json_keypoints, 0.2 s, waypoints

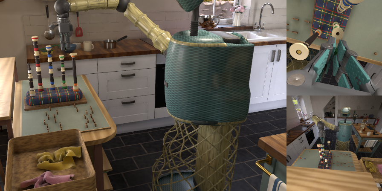R 748 -281 336, 0 0 -100, 11 -99 0, 7. Base. Camera 724 1599 741, -22 -91 -36, -97 23 1
{"arm": {"points": [747.9, -280.2, 455.9, 746.6, -266.9, 335.8, 749.5, -294.2, 335.9]}, "base": [0.0, 0.0, 0.000]}

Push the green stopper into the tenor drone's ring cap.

{"arm": {"points": [762.3, -278.5, 449.5, 761.4, -269.1, 329.5, 763.5, -289.0, 329.5]}, "base": [0.1, 0.0, 0.001]}
